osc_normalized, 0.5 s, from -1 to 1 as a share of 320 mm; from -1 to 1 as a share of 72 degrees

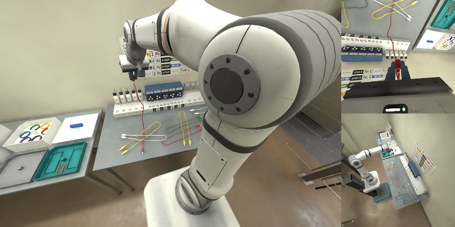R 543 151 461, 46 23 -86, -22 96 14, 13. Base. Head -17 47. Camera 0 127 747, 65 -20 -73, -29 -96 0

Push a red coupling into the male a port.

[-0.006, -0.001, 0.468, 0.031, -0.287, 0.026, 1.00, 0.000, 0.000, 0.000, 0.000, 0.000]
